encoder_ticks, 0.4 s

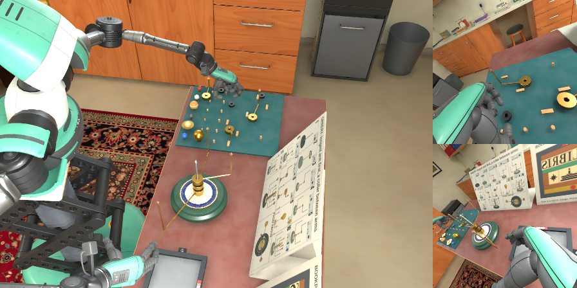R joints 107 133 -107 127 -45 59 -172, 296 -336 923, -9 88 -48, 96 -5 -27, 96, tips 15 -12 123, 21 106 124, 4 106 125, -13 107 122, -28 104 102. L joints 55 64 -52 97 58 -51 40, 596 310 801, 2 -20 -98, -100 -9 0, 21, tips 16 -21 106, 17 -72 107, 6 -44 74, -10 -40 66, -21 -39 60. Torso joints 189. Base. Camera 493 -870 1869, 3 67 -74, 100 -7 -2
3267,3567,834,3498,1535,2716,86,96,15,-12,123,21,106,124,4,106,125,-13,107,122,-28,104,102,2671,2780,1462,3149,2708,1472,2506,21,16,-21,106,17,-72,107,6,-44,74,-10,-40,66,-21,-39,60,189,0,0,2048

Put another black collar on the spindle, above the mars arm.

3267,3566,833,3498,1535,2716,87,96,15,-12,123,21,106,124,4,106,125,-13,107,122,-28,104,102,2666,2775,1460,3138,2702,1483,2504,22,16,-21,106,16,-72,108,6,-44,74,-10,-40,66,-22,-39,60,189,0,0,2048
